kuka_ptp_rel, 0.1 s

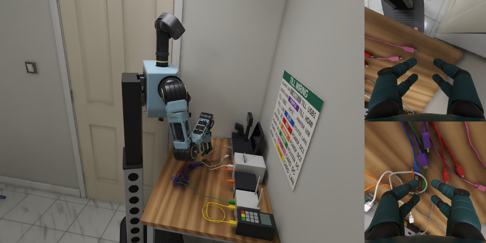R joints 9 13 -52 111 16 -105 -60, 306 -32 74, 0 0 -100, -44 90 0, 23, tips 19 -20 131, 19 19 131, -19 20 131, -19 -19 131. L joints -31 31 -9 139 21 -100 -61, 244 234 98, 0 0 -100, 0 100 0, 31, tips 18 23 131, 19 -24 131, -19 -23 131, -19 23 131. Torso joints 870. Base. Camera -114 -1136 798, 22 88 -41, 97 -22 6

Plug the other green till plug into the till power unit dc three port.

R: PTP_REL {A1 2.21, A2 -3.95, A3 -1.47, A4 -5.62, A5 -0.46, A6 -3.55, A7 0.90}
L: PTP_REL {A1 0.00, A2 0.02, A3 0.11, A4 -0.07, A5 0.12, A6 0.05, A7 -0.08}
L: GRIP(30.4)
